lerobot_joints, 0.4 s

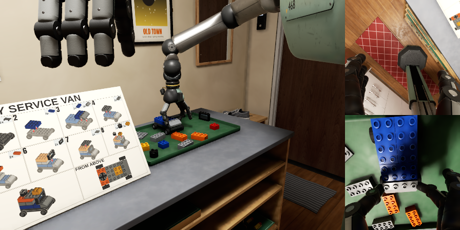R joints 72 75 -96 91 -67 -7 -120, 448 -529 65, -1 -2 -100, -71 -71 2, 57, tips 0 -42 145, 23 79 145, 0 32 146, -23 78 145. L joints 142 45 -122 126 -75 32 -104, 439 209 396, 0 0 -100, 0 -100 0, 126, tips 0 76 145, 23 -74 147, 0 -74 147, -23 -74 147. Torso joints 881. Base. Camera 339 474 397, 11 -95 -29, -99 -10 -4
{"right_j1.pos": 71.7, "right_j2.pos": 75.2, "right_j3.pos": -95.7, "right_j4.pos": 91.1, "right_j5.pos": -66.7, "right_j6.pos": -7.0, "right_j7.pos": -119.9, "right_grip.pos": 45, "right_thumb_x.pos": 0.0, "right_thumb_y.pos": -42.0, "right_thumb_z.pos": 144.7, "right_index_x.pos": 23.0, "right_index_y.pos": 78.7, "right_index_z.pos": 145.0, "right_middle_x.pos": 0.0, "right_middle_y.pos": 32.4, "right_middle_z.pos": 146.1, "right_ring_x.pos": -23.0, "right_ring_y.pos": 78.3, "right_ring_z.pos": 144.8, "left_j1.pos": 142.1, "left_j2.pos": 44.7, "left_j3.pos": -121.9, "left_j4.pos": 126.0, "left_j5.pos": -74.8, "left_j6.pos": 32.0, "left_j7.pos": -104.3, "left_grip.pos": 100, "left_thumb_x.pos": 0.0, "left_thumb_y.pos": 75.8, "left_thumb_z.pos": 144.9, "left_index_x.pos": 23.0, "left_index_y.pos": -74.1, "left_index_z.pos": 146.5, "left_middle_x.pos": 0.0, "left_middle_y.pos": -74.1, "left_middle_z.pos": 146.5, "left_ring_x.pos": -23.0, "left_ring_y.pos": -74.1, "left_ring_z.pos": 146.5, "t1.pos": 880.9, "forward.pos": 0.0, "left.pos": 0.0, "turn_left.pos": 0.0}

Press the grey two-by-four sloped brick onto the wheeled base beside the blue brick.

{"right_j1.pos": 70.6, "right_j2.pos": 74.5, "right_j3.pos": -96.1, "right_j4.pos": 89.8, "right_j5.pos": -65.2, "right_j6.pos": -7.0, "right_j7.pos": -120.4, "right_grip.pos": 33, "right_thumb_x.pos": 0.0, "right_thumb_y.pos": -12.6, "right_thumb_z.pos": 137.9, "right_index_x.pos": 23.0, "right_index_y.pos": 78.6, "right_index_z.pos": 145.1, "right_middle_x.pos": 0.0, "right_middle_y.pos": -9.7, "right_middle_z.pos": 129.2, "right_ring_x.pos": -23.0, "right_ring_y.pos": 79.1, "right_ring_z.pos": 144.9, "left_j1.pos": 142.0, "left_j2.pos": 44.4, "left_j3.pos": -121.8, "left_j4.pos": 125.8, "left_j5.pos": -74.7, "left_j6.pos": 32.1, "left_j7.pos": -104.3, "left_grip.pos": 100, "left_thumb_x.pos": 0.0, "left_thumb_y.pos": 75.8, "left_thumb_z.pos": 144.9, "left_index_x.pos": 23.0, "left_index_y.pos": -74.1, "left_index_z.pos": 146.5, "left_middle_x.pos": 0.0, "left_middle_y.pos": -74.1, "left_middle_z.pos": 146.5, "left_ring_x.pos": -23.0, "left_ring_y.pos": -74.1, "left_ring_z.pos": 146.5, "t1.pos": 880.7, "forward.pos": 0.0, "left.pos": 0.1, "turn_left.pos": 0.0}
